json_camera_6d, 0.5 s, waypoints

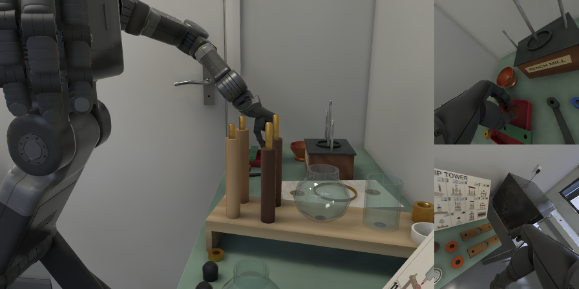R -110 -44 277, 2 96 27, 36 24 -90, 96, tips 15 -12 123, 21 106 124, 4 106 125, -13 107 122, -28 104 102. L 152 -4 1152, 6 92 39, -89 22 -39, 8, tips 15 -35 124, 24 -58 126, 6 -59 125, -10 -43 55, -22 -42 51. Base. Camera 377, -3 -96 -26
{"right": {"position": [-0.110, -0.044, 0.277], "rotation": [0.931, -0.119, 0.345, 0.364, 0.239, -0.900], "gripper": 0.096, "thumb": [0.015, -0.012, 0.123], "index": [0.021, 0.106, 0.124], "middle": [0.004, 0.106, 0.125], "ring": [-0.013, 0.107, 0.122], "little": [-0.028, 0.104, 0.102]}, "left": {"position": [0.152, -0.004, 1.152], "rotation": [0.449, 0.323, -0.833, -0.891, 0.224, -0.394], "gripper": 0.008, "thumb": [0.015, -0.035, 0.124], "index": [0.024, -0.058, 0.126], "middle": [0.006, -0.059, 0.125], "ring": [-0.010, -0.043, 0.055], "little": [-0.022, -0.042, 0.051]}, "base": [0.000, 0.000, 0.000]}

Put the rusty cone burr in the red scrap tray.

{"right": {"position": [-0.111, -0.044, 0.277], "rotation": [0.931, -0.118, 0.345, 0.364, 0.240, -0.900], "gripper": 0.096, "thumb": [0.015, -0.012, 0.123], "index": [0.021, 0.106, 0.124], "middle": [0.004, 0.106, 0.125], "ring": [-0.013, 0.107, 0.122], "little": [-0.028, 0.104, 0.102]}, "left": {"position": [0.152, 0.017, 1.156], "rotation": [0.449, 0.323, -0.833, -0.891, 0.224, -0.394], "gripper": 0.000, "thumb": [0.016, -0.050, 0.119], "index": [0.021, -0.048, 0.122], "middle": [0.006, -0.052, 0.122], "ring": [-0.010, -0.043, 0.056], "little": [-0.022, -0.042, 0.051]}, "base": [0.000, 0.000, 0.000]}
